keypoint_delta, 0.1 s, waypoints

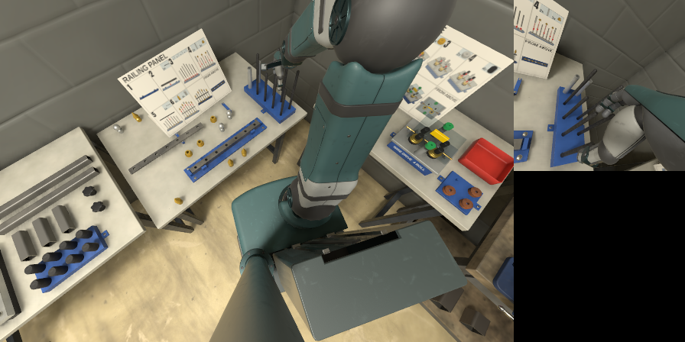R 83 548 595, 0 100 0, -7 0 100, 69, tips 15 7 125, 24 91 125, 6 92 125. Base. Camera 814, 0 93 36, 100 0 0

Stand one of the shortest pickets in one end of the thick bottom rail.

R523512507496501516505500487t500509500i500491500m500491500 B500500500
